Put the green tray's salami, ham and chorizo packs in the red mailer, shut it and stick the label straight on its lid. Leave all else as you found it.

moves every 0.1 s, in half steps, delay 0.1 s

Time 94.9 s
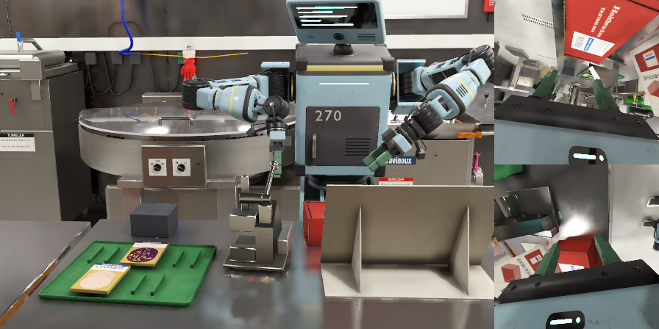C513 R523614689500593462501538593066e455557747 L588601672424565500500500400067e684531714

hold
hold
hold
hold
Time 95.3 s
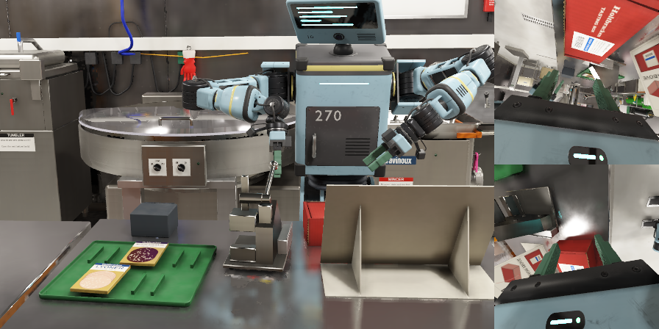C513 R523614689500593462501538593066e455557747 L588601672424565500499500400067e684531714

hold
hold
hold
hold
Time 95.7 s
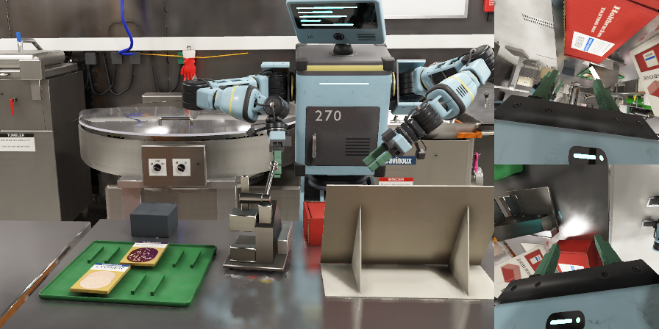C513 R523614689500593462501538593066e455557747 L588601672424565500499500400067e684531714

done
